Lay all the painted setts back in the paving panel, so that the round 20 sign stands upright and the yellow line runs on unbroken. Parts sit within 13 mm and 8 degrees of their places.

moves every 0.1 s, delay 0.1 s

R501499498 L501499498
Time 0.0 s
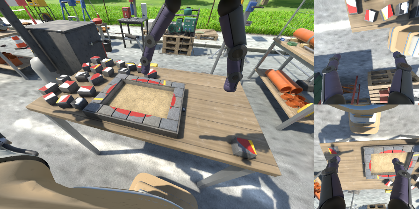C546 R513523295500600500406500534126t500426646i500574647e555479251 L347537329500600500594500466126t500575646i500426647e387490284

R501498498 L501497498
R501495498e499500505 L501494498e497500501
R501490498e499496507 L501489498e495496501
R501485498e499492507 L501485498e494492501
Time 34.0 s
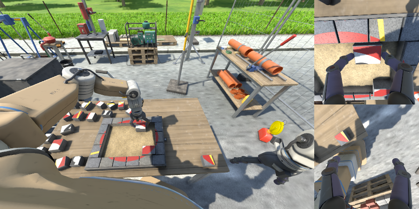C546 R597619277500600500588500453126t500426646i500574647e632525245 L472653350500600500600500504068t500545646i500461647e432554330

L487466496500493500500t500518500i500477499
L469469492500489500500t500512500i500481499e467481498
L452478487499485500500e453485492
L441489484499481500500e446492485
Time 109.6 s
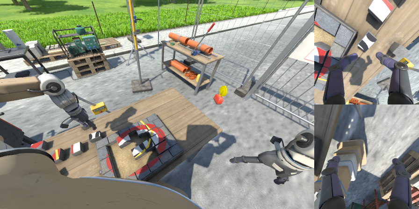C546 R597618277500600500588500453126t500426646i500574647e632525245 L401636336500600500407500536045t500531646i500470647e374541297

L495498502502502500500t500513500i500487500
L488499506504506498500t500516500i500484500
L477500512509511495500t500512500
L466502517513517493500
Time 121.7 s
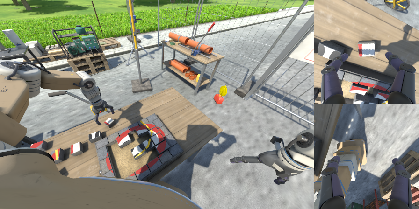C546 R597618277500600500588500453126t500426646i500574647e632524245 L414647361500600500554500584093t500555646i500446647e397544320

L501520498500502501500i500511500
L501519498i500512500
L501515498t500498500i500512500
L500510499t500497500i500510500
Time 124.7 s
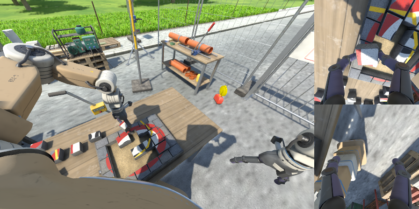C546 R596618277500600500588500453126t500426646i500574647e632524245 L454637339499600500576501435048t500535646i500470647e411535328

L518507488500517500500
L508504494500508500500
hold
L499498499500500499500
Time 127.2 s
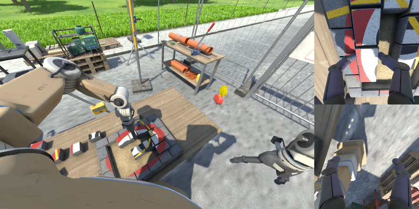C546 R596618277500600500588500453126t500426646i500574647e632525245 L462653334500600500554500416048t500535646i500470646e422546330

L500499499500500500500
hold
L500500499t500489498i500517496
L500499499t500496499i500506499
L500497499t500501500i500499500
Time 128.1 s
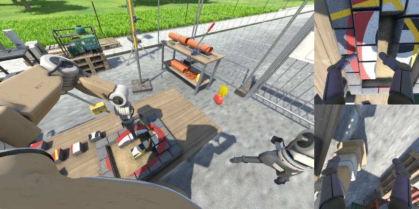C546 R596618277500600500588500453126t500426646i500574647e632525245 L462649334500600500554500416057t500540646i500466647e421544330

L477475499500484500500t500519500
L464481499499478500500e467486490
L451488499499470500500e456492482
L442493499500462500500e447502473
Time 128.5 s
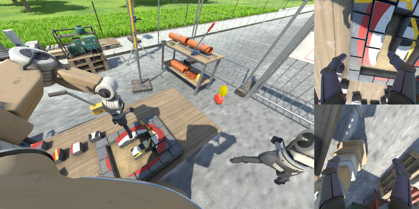C546 R596618277500600500588500453126t500426646i500574647e632525245 L450639334500600500576499435104t500561646i500440647e410538327

L439497499500459501500e449508468
L437499499500457501500e454506465
L437502500500457501500e460502464
L439505499500459500500e468502466
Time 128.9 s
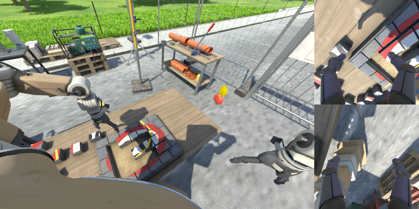C546 R597618277500600500588500453126t500426646i500574647e632525245 L424639334500600500600500491105t500561646i500440646e388540313

L447510499500467500500
L455514499500474501500
L470515499500482501500
L483513499501489501500
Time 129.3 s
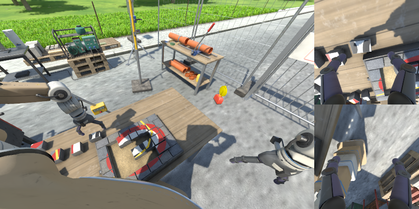C546 R597618277500600500588500453126t500426646i500574647e632525245 L403645334501600499593499537105t500561646i500440646e377541301

L493507499501495501500
hold
hold
hold
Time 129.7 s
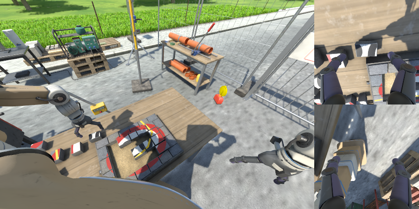C546 R597618277500600500588500453126t500426646i500574647e632525245 L399648334500600500590500544105t500561646i500440646e376542300

hold
hold
L502498499
hold
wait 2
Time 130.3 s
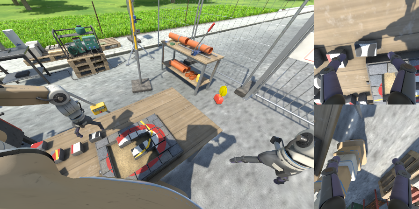C546 R597618277500600500588500453126t500426646i500574647e632525245 L400648334500600500590500544105t500561646i500440646e376542300

L500507498t500484500i500512500
L500516497
L500520498i500512500
L500519498t500497500i500512500e506512506
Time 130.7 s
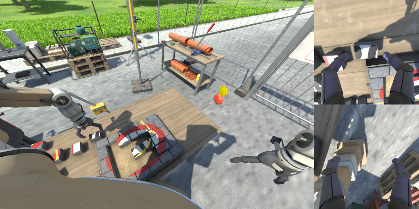C546 R597618277500600500588500453126t500426646i500574647e632525245 L400653334500600500590500544081t500547646i500450646e377543302

L500515498i500511500
L500509498t500498500i500505500
Lt500494500i500504500
L501500499t500501500i500506500
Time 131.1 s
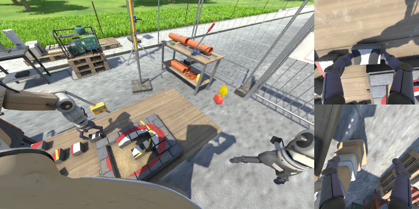C546 R597618277500600500588500453126t500426646i500574647e632525245 L400659334500600500590500544070t500545646i500459647e379547303

Lt500492499i500521497
L501498499t500480497i500537490
Lt500471494i500545484
Lt500475495i500537488
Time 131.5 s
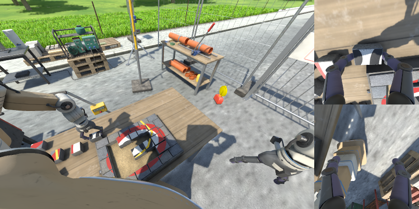C546 R597618277500600500588500453126t500426646i500574647e632525245 L400659334500600500590500544063t500543646i500464646e379547304

Li500535489
Lt500480497i500529493
Lt500484498i500524495
Lt500486498i500521496
Lt500488498i500519496
Lt500488499i500518497
hold
L499498498
hold
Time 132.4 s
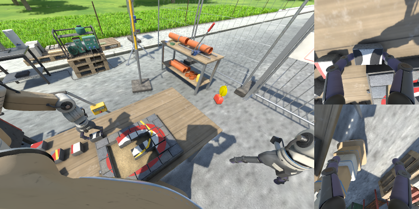C546 R597618277500600500588500453126t500426646i500574647e632525245 L400659334500600500590500544064t500544646i500464647e379547303

Lt500486499
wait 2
L501489499
L501479499
L501466499i500520496
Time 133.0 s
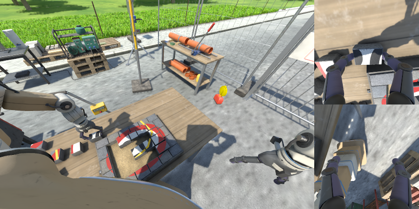C546 R597618277500600500588500453126t500426646i500574647e632525245 L399658333500600500590500543064t500543646i500463647e379547303

L503456498
L511457497500499500500
L522466495
L537477494500498500500
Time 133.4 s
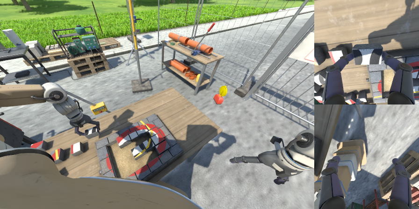C546 R597618277500600500588500453126t500426646i500574647e632525245 L401642333500600500590500544064t500543646i500463647e374542297

L550484492500498500500
L557491489499497500500e526498535
L561496488499497500500
L560498489500497500500
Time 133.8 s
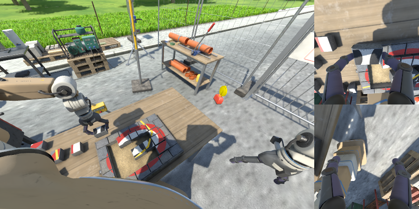C546 R597618277500600500588500453126t500426646i500574647e632525245 L421636330500600500588500547063t500543646i500463647e381541306

L560498488500497499500
L560499488500497499500
L558501488499497499500
L553503490499497499500
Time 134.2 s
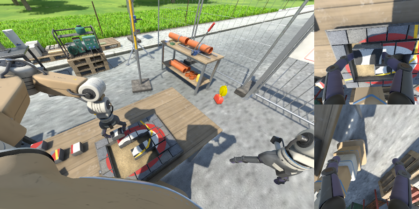C546 R597618277500600500588500453126t500426646i500574647e632525245 L447636326499600501586500550063t500543646i500463647e400543322

L547506490500498500500
L534508493500498500500e538508510
L520508495e522504505
L508504498
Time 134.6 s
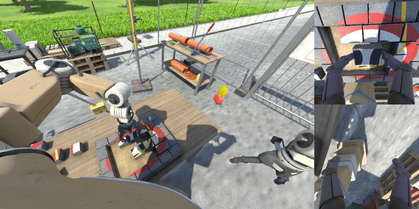C546 R596618277500600500588500453126t500426646i500574647e631525245 L466640322499600500584501553064t500543646i500463647e420547330

hold
hold
L499498499
hold
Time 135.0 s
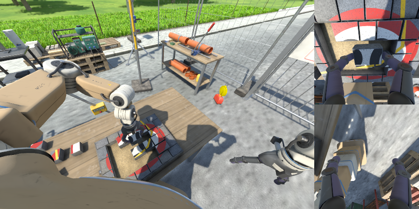C546 R596618277500600500588500453126t500426646i500574647e632525245 L469641322499600500584501554064t500543646i500463647e423547330

hold
hold
L499498500
hold
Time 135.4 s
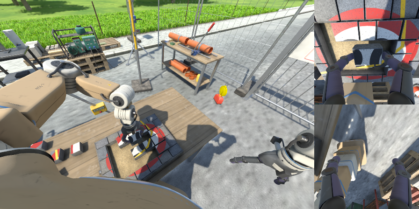C546 R596618277500600500588500453126t500426646i500574647e632525245 L469641322499600500584501554064t500543646i500463647e423547330

hold
hold
L499503498501500499500
L499508498
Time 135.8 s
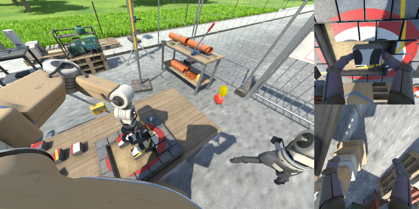C546 R596618277500600500588500453126t500426646i500574647e632525245 L469642322500600500584500554064t500543646i500463647e423547330

L499514499
L499517500
L499517499
L500514499
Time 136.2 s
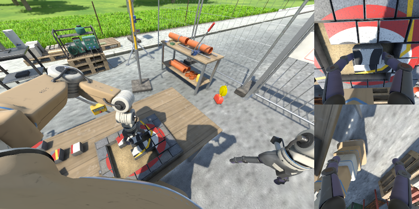C546 R596618277500600500588500453126t500426646i500574647e632525245 L468649322500600500584500554064t500543646i500463647e423552330

L500511499
L499509498
L500505499
L500503499
